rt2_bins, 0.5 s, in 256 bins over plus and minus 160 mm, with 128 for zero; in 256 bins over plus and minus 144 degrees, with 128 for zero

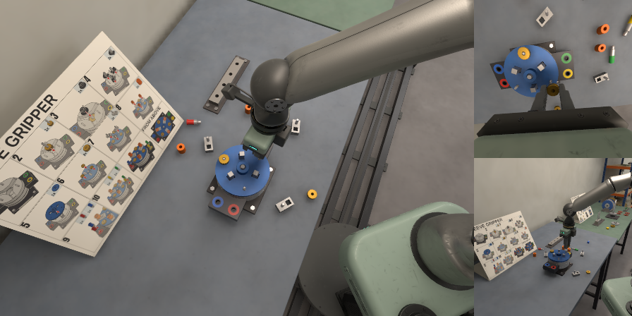R 380 318 136, 0 -1 -100, 65 -76 1, 24. Base. Camera 155 464 686, 37 -14 -92, -34 -94 1

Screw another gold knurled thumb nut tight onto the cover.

0 126 132 118 128 128 131 255 128 128 128
